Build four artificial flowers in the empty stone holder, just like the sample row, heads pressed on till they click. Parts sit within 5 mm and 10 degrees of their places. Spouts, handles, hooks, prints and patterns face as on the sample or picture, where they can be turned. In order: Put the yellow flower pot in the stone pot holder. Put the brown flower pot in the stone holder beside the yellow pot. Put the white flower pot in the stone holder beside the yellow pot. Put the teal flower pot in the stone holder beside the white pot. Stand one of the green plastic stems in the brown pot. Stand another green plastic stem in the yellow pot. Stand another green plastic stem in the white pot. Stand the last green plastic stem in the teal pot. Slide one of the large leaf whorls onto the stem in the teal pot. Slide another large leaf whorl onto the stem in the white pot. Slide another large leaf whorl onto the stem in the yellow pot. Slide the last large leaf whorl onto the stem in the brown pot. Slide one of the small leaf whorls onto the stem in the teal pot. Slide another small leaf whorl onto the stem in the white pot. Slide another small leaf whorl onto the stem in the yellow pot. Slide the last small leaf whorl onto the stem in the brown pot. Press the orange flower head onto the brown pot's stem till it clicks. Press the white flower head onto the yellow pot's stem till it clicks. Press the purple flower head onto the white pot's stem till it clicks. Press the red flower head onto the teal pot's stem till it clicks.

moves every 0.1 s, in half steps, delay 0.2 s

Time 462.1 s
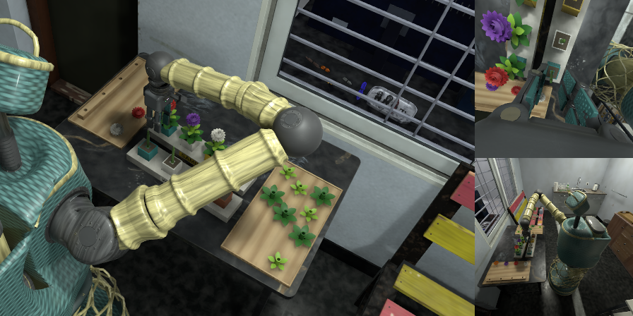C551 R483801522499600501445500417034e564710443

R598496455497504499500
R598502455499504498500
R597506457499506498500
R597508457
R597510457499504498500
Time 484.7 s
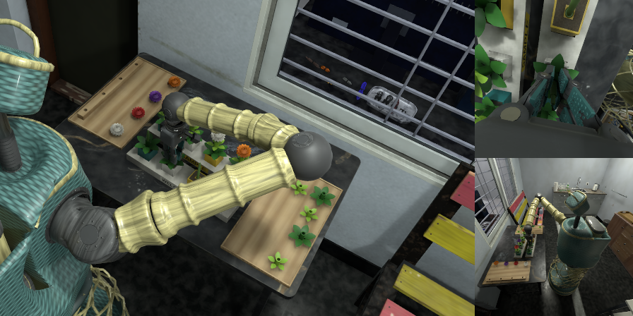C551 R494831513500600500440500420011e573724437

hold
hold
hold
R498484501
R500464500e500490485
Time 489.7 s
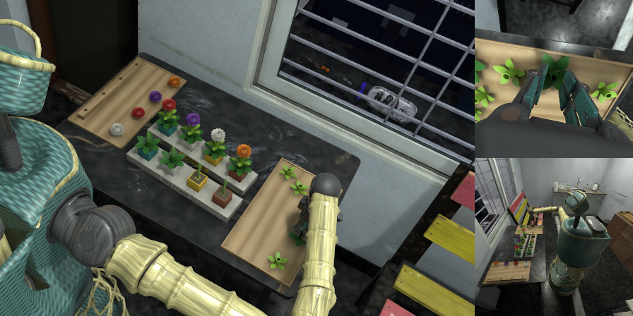C551 R603842459500600500439500421032e573782343

R498512501
hold
hold
R500498500500500500475
hold
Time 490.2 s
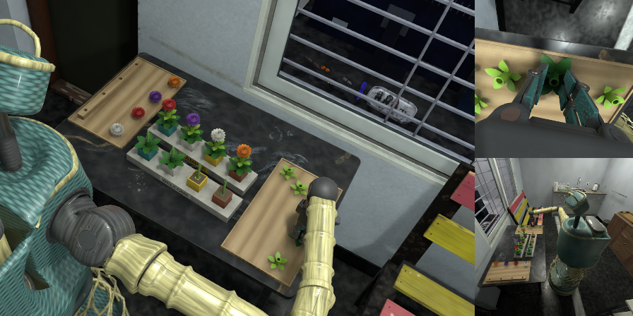C551 R603846459500600500439500421032e573782343

hold
hold
hold
hold
hold
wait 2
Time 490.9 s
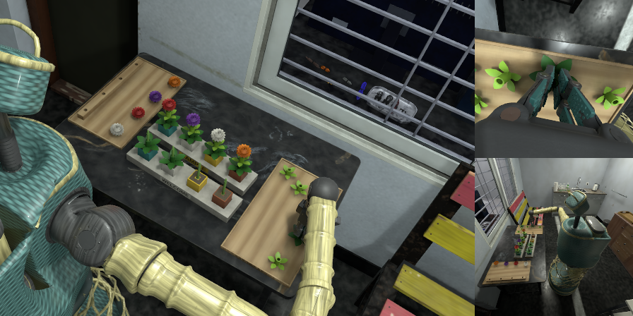C551 R603846459500600500439500421011e573782343

hold
R500500500
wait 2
R498484501500498500500
R495464503500496500500
R476444511500492500500
R455434523500488500500
R438434533498486501500
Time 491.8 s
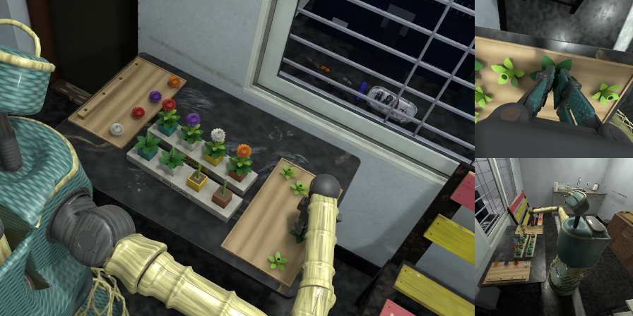C551 R603841459500600501441500419011e573782342

R424440540498484501500
R414448544500484500500
R413454545500484500500
R414458546500484500500
R414460546501484502500
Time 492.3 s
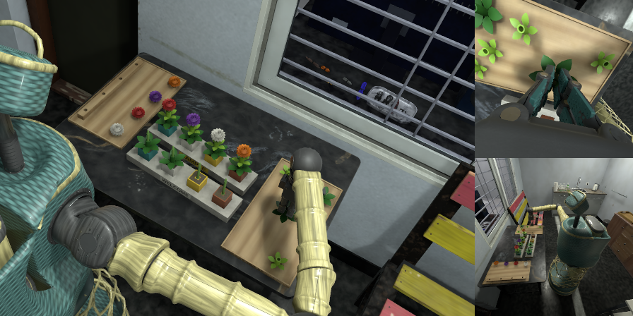C551 R584825469501600500453500412011e576774349

R414462546501484502500
R416464543501484502500
R418466542501484502500e510442555
R415464546501484502500e509442562
R412462547501484502500
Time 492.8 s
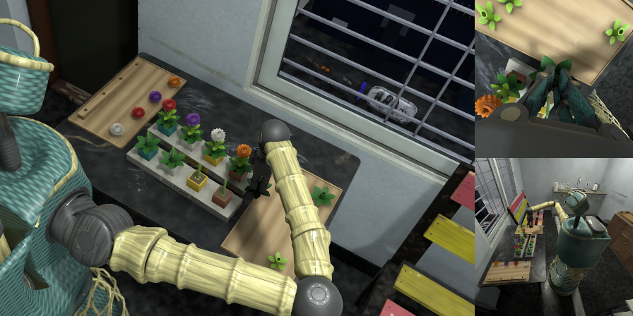C551 R560814481501600500467500405011e580757362

R411464545499484503500
R414470544501488502500
R423478542501492502500
R440488532
R459498521
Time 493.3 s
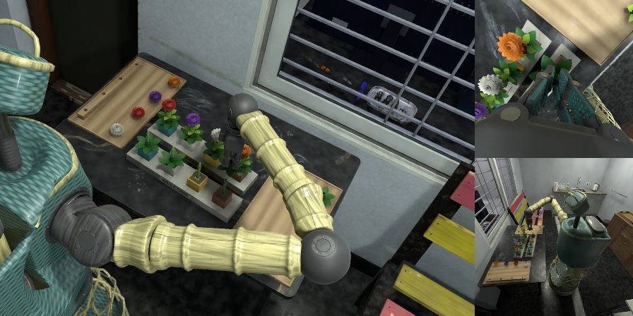C551 R537805494501600500480500402011e581739381

R481502511
hold
hold
hold
hold
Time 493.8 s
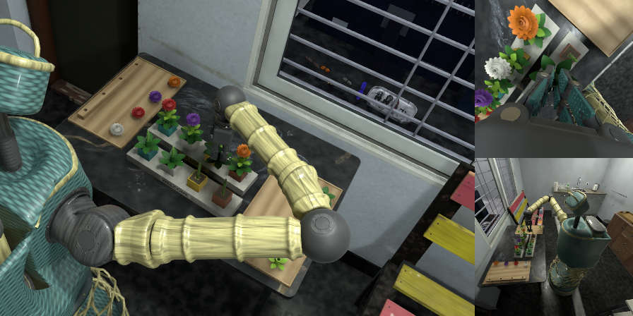C551 R530805497500600500481500402011e580732390

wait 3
R481500502
R462502504
R448502506
R443504506
R456510505
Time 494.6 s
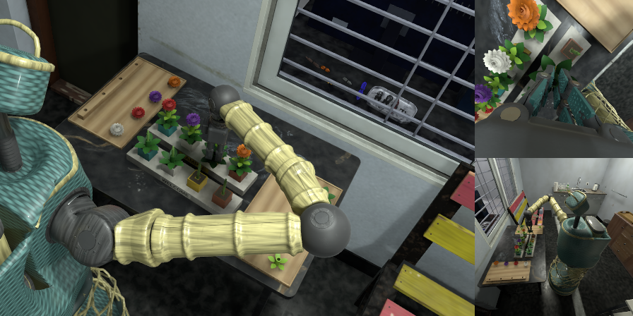C551 R525805498500600500481500402011e580730392

R473516504
R487518501
R496518500e505512506
R498518501
R500518500
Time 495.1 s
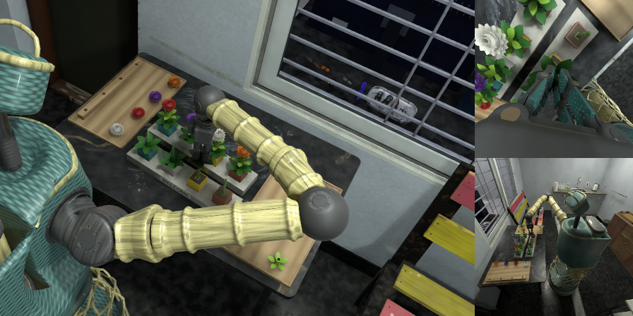C551 R516809499500600500481500402011e579726400

R500522500
R498530501
R498538501
R500546500
R499552498
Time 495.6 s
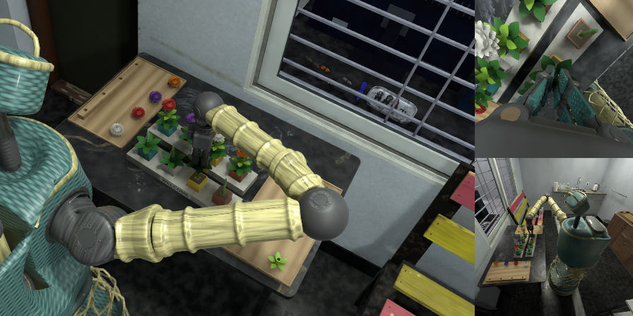C551 R516816499500600500481500402011e580729401

R499554498
R499548498
R499538498
R500528500
R500522500
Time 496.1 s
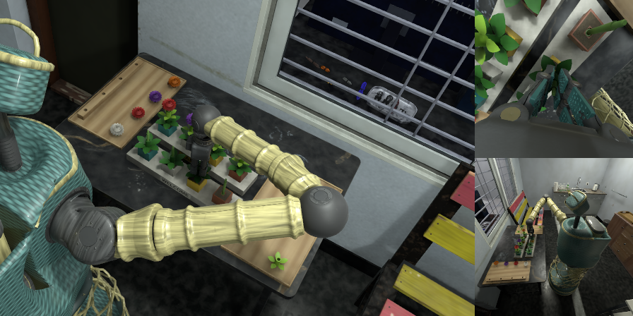C551 R516828499500600500481500402011e581733405

hold
R500508500
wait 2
R500504500
R500502500500500500521
hold
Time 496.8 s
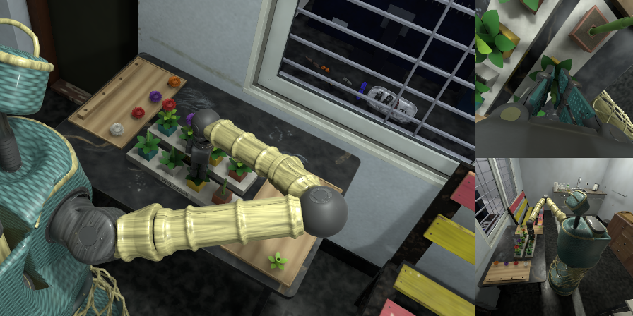C551 R516831499500600500481500402011e582734406

hold
hold
R498500501
hold
hold
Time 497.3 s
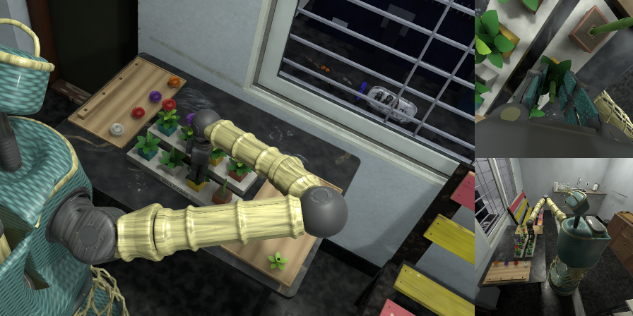C551 R516831499500600500481500402032e582734406

R498484501
R498464501
R500440500e495486480
R502420499e494482472
R513410500e491480467
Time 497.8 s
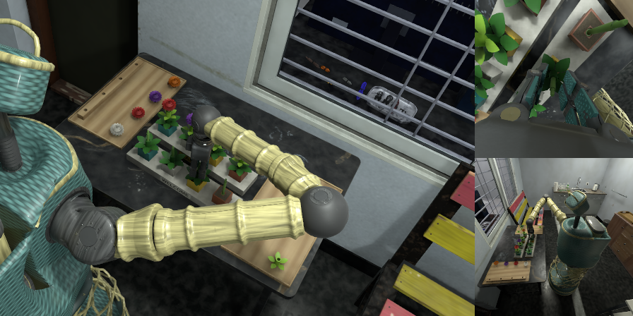C551 R516826499500600500481500402032e581733405

R529410500e492484459
R554424502e496498453
R576444502e502514453
R591468502
R598490503
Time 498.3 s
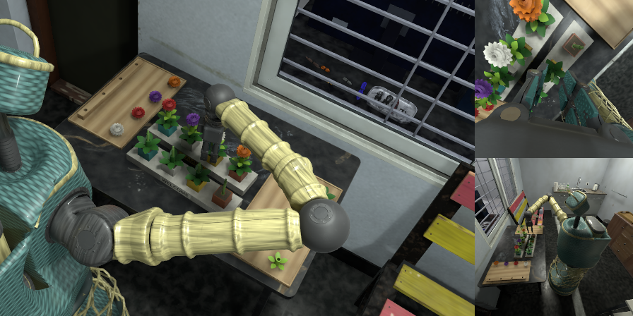C551 R525804499500600501481500402032e580729394

R600506502
R600514502
R600518502
R600518502
R598520503
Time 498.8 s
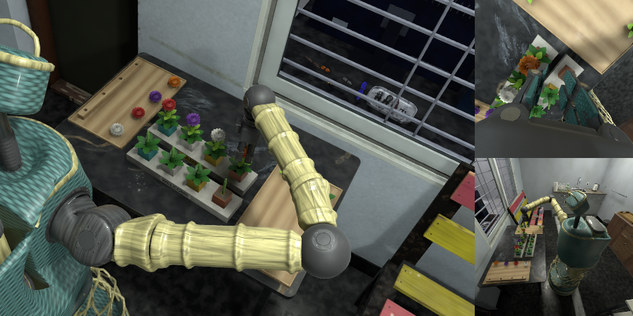C551 R552803499499600500481500402032e581737383

R598522503
R598526503
R598530501
R596534502
R594538503
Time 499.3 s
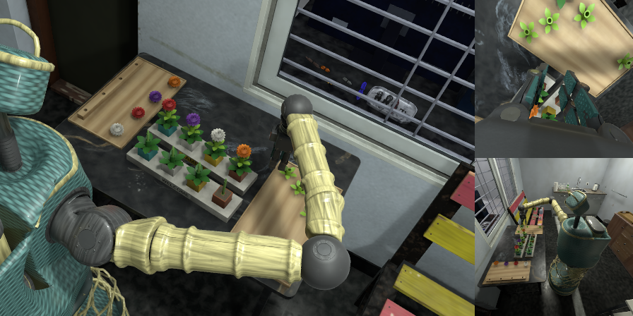C551 R580809499499600500481500402032e582743380

R592544504
R588550504
R583554504e507518519
R580558503
R578560502
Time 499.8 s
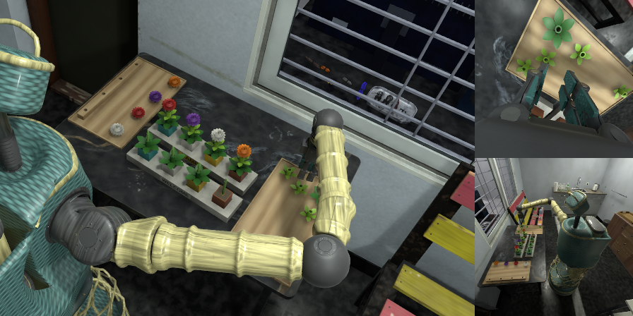C551 R607822500499600500481500402032e584748383

R569554501
R551540501
R532526503
R516514501
hold
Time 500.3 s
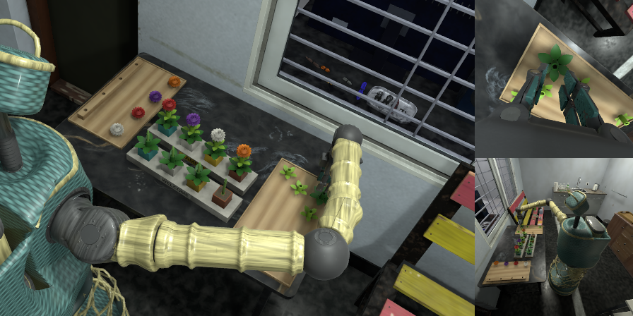C551 R623834500499600500481500402032e585750388

hold
hold
hold
R500508500
R504516498
R504524498
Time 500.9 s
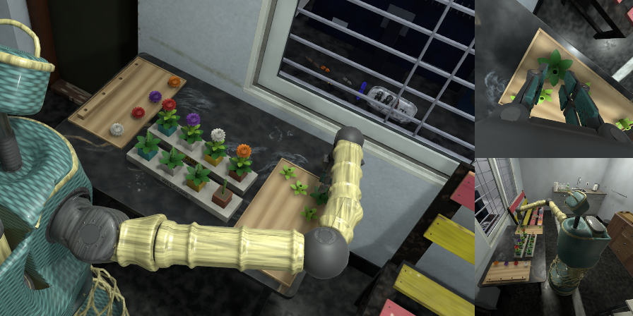C551 R624835500500600500481500402032e585751389

R504528498
R502528499
R500528500
R497526499
R497520499
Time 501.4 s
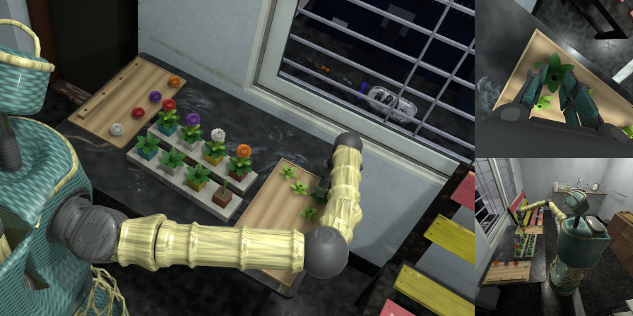C551 R625842499500600500481500402032e586752391

R498510501
hold
hold
R499498498500500500474
hold
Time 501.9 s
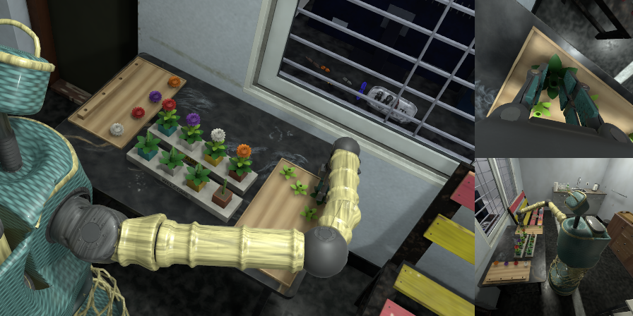C551 R625846499500600500481500402032e586753392

R498498501
hold
hold
hold
R497482499500500500494
R493462499500496500500
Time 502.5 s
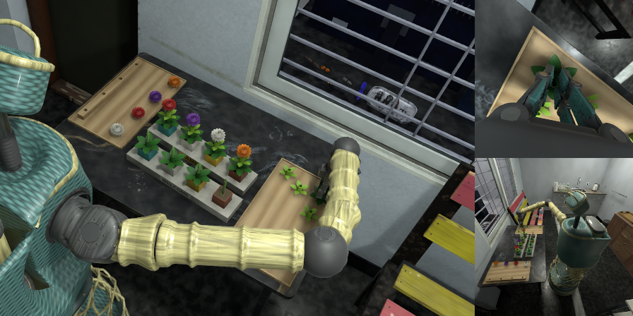C551 R625846499500600500481500402013e586753391

R472440497500492500500
R450428492500486500500
R428428487499484498500
R414438485500482500500
R407446485498482501500
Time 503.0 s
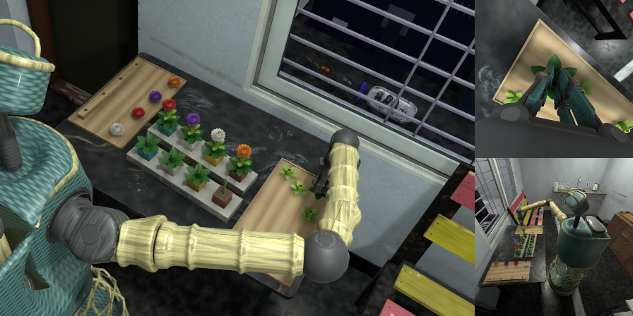C551 R620835498500600501487501401013e585751386

R405450484498482501500
R402454483499482503500
R400456484499482503500
R400456484498482501500
R400456484498482501500
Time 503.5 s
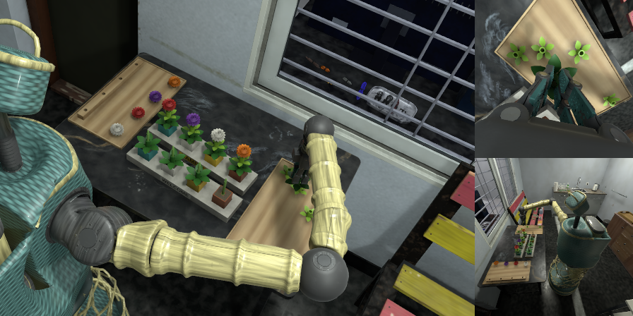C551 R595820494501600501504501400013e583751375

R399458482499482503500
R399460482499484503500
R403466485499486503500e498494501
R408472487498490501500
R429486489
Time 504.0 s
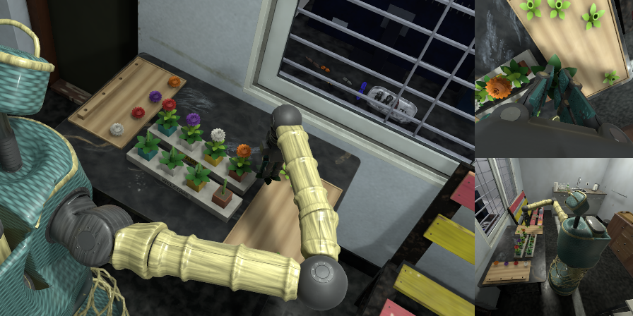C551 R567808490501600501521501402013e581749370

R452496491
R476500496
hold
R498500501
hold
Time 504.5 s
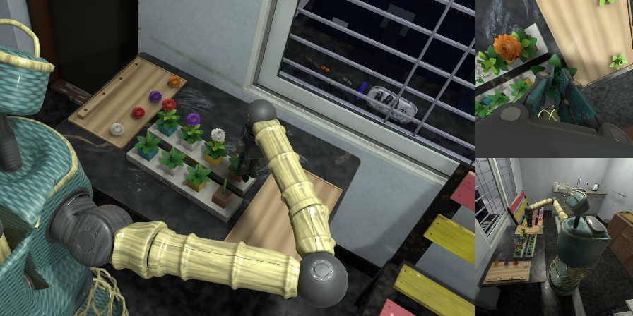C551 R551805487501600500525500403013e581747371

hold
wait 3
R488500499498502501500
R477500497495502503500
R465502496492504502500
R459502497492506502500
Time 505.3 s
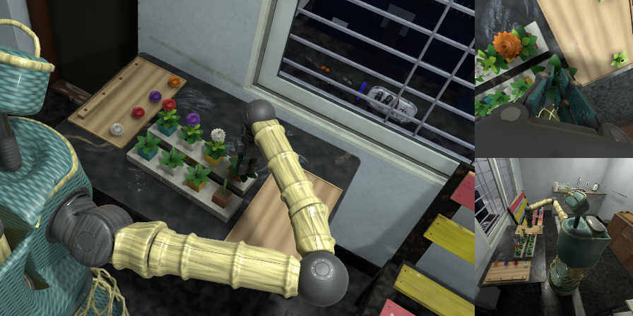C551 R549805487500600499524499403013e581747372

R461504496492506502500
R467506495492504502500
R474508496
R481512498
R488516499
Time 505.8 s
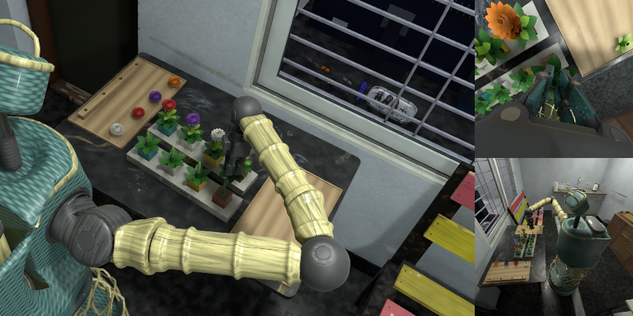C551 R540806486498600492520492402013e581742378

R496520500
R499520503
R500518500
R500516500
R498514501
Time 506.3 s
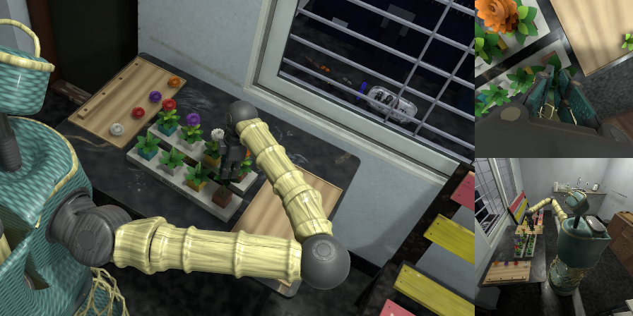C551 R538811486498600492520492402013e582742379

R498508501
hold
hold
R500512500
R500524500
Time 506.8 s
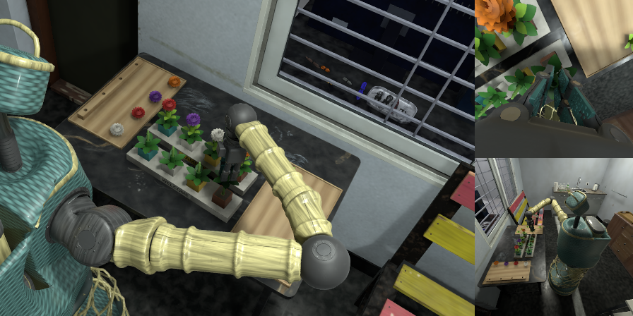C551 R538814486498600492520492402013e582743379

R500538500
R500548500
R498552501
R497550499
R499544498
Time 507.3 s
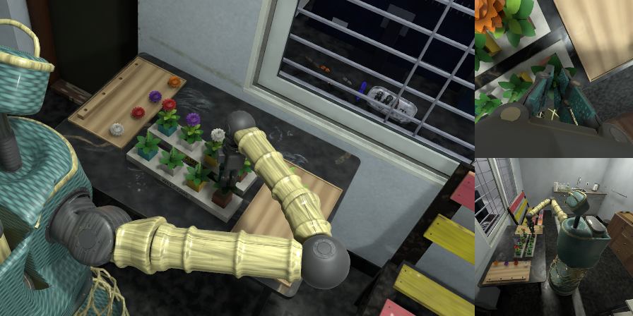C551 R538822486498600492520492402013e583744381

R499534498
R499526498
R498520501e503510503
hold
R500514500
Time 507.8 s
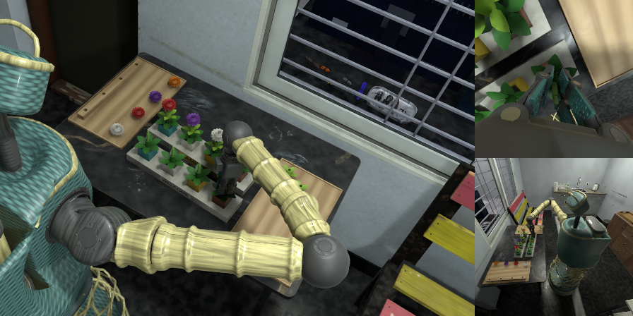C551 R538831486498600492520492402013e583747382

hold
hold
R500508500
R500502500500502500519
hold
R500502500500500500500
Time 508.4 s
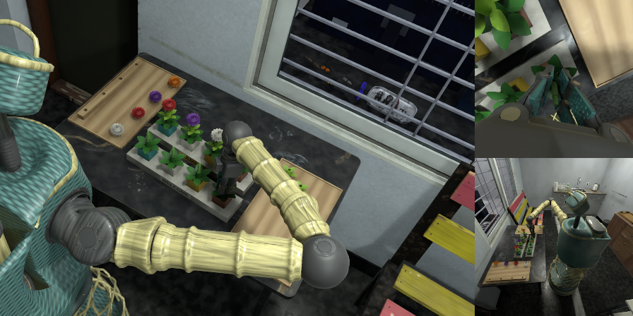C551 R538831486498600492520492402013e584748382

hold
hold
hold
R498482501
R498460501
R498432501
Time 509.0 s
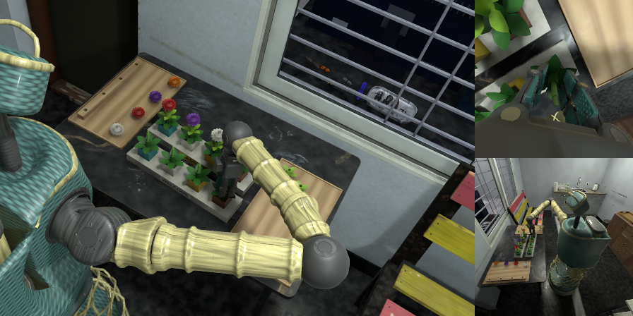C551 R538831486498600492520493402032e584748382

R500412500
R500400500
R504402505500498500500
R523422516502498499500
R542450529502498499500
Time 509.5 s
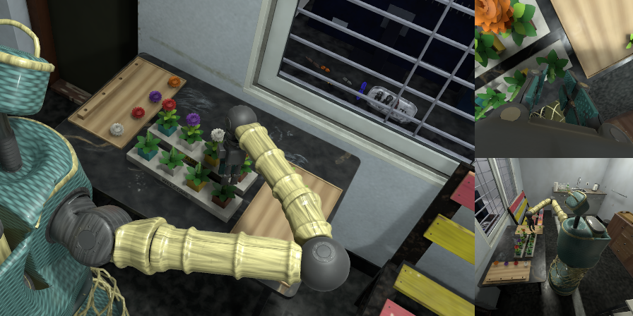C551 R538812486498600492520493402032e582743378

R564486543503498501500
R580514554504498500500e506506523
R587530555504498498500
R587534555505496497500
R583536556505496497500
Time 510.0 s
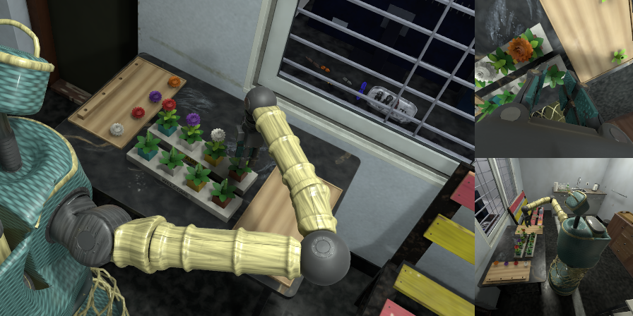C551 R552802495498600495522496402032e581740381

R582540555505498497500
R580552554505498497500
R576560551505498497500
R569568545
R564572543
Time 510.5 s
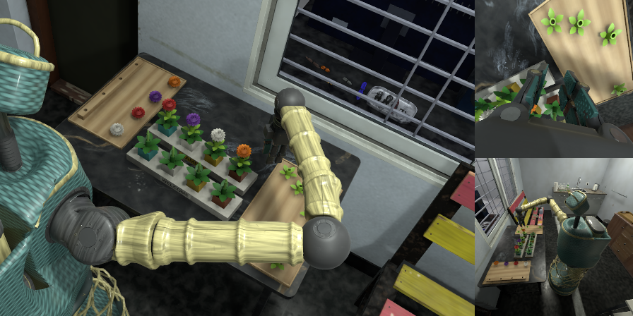C551 R575813509499600498524499403032e583740391

R558576539
R552574536
R538558524
R525536515
R512516508
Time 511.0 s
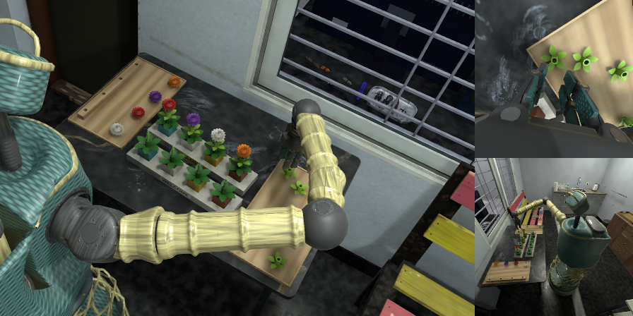C551 R594834521499600499525500403032e585745407

hold
R498500501
hold
hold
R498510501
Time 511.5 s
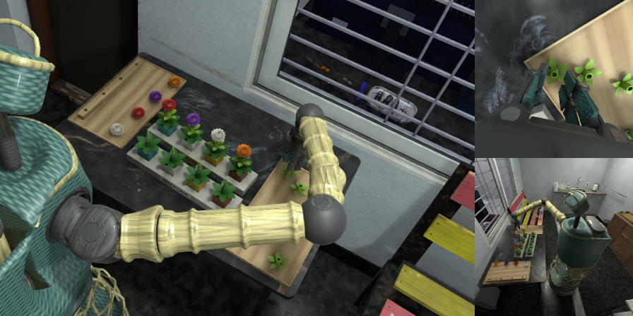C551 R597838522499600500525500403032e585745408

R499522498
R500528500
R500528500
R498528501
R498524501
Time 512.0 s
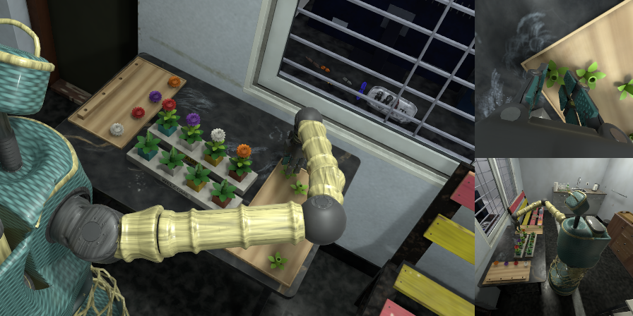C551 R597843522500600500525500403032e585747409

R498512501
R497502499
hold
R498498501500500500475
hold
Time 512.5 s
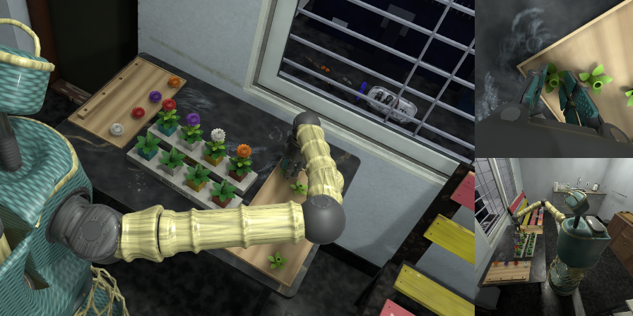C551 R597847522500600500525500403032e585748410

hold
hold
hold
hold
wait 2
R500482500
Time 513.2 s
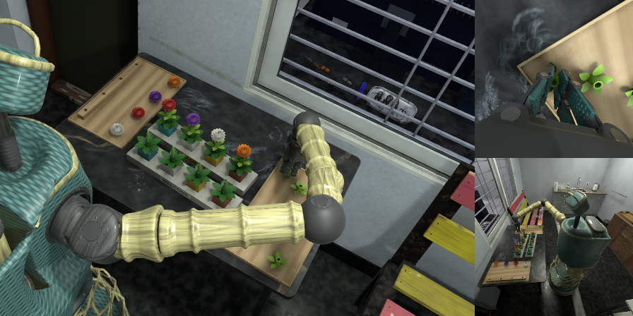C551 R597847522499600500525500403012e585748410

R500462500
R497434499
R493414499e496480482
R485402500
R471402500
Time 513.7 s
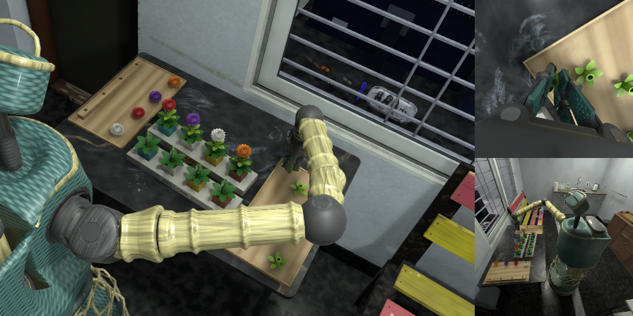C551 R596836522500600500525500403012e585746408

R453406502
R435418501
R419434502500502500500
R409446504
R402456503
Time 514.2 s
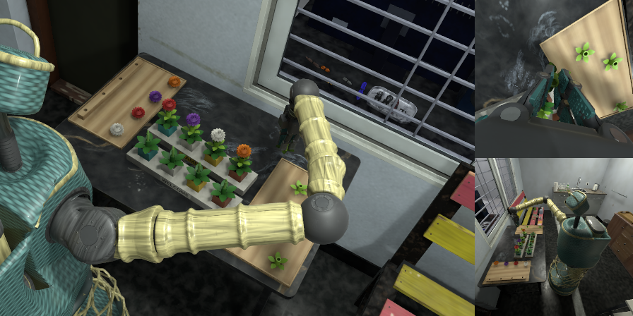C551 R584812523500600501524500403012e583737404

R398464503498500501500
R398470503
R398472503499502503500
R396472504
R396472504
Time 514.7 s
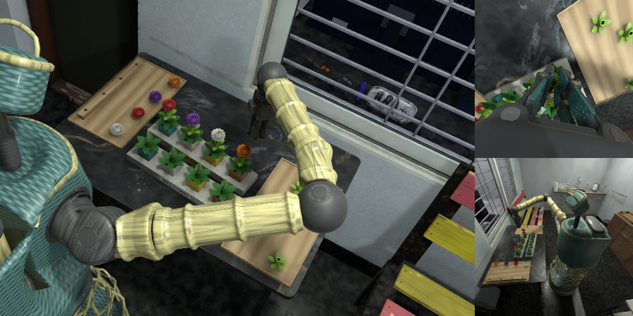C551 R557801523501600500523500403012e580729406

R394474505e485472534
R396476504e484472536
R396482504500502500500
R393488503
R392498504
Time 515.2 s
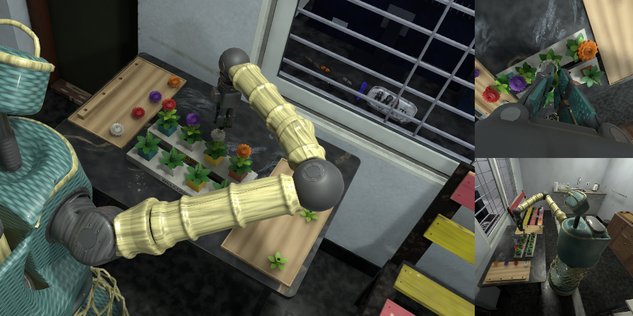C551 R529794525500600500522500403012e576720414

R394508505
R396522504
R398532503
R405542504
R418546505
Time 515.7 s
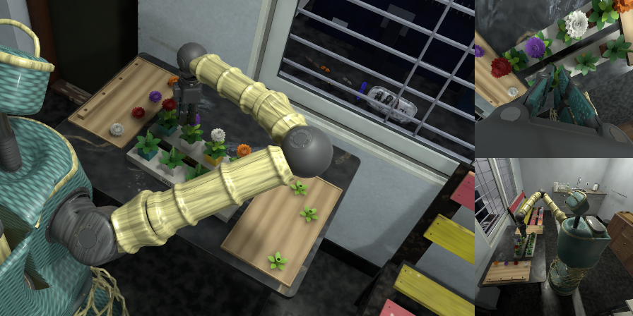C551 R500796526501600500522500402012e568710429

R439538502
R461526501
R480512500
R494504501
hold
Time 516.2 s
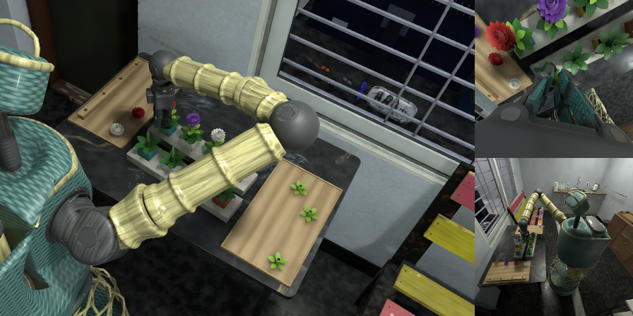C551 R483805526501600500522500402012e562707444

hold
hold
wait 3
R486502502
R470502503500498500500
R459504501500496500500
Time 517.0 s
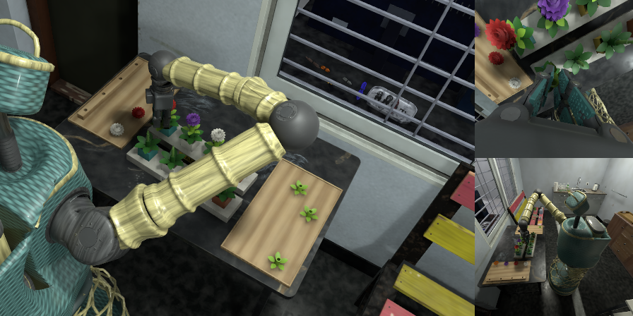C551 R483805526500600500522500402012e562708445

R456506500
R470514501
R483518501
R494518501
R498516501
